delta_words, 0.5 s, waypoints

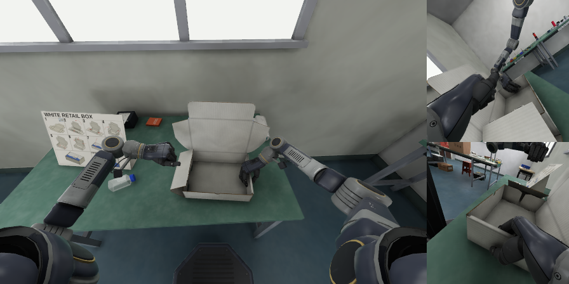R 167 657 317, -8 92 -38, -99 -10 -2, 4, tips 18 33 123, 27 52 125, 4 51 123, -13 50 122, -28 51 110. L -147 502 324, 58 82 3, -82 58 -2, 0, tips 53 -100 77, 23 -46 56, 5 -44 53, -12 -42 46, -29 -43 48. Base. Head 0 48. Camera 1453, 0 75 67, 100 0 0

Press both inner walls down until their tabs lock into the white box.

R right 0 tipaway 0 close 4t498511497i493492497m500500500r501496498l500499500 L left 38 down 10 away 7 tipright 7t500500500i500498499m500498499r500499499l500500500 B500500500
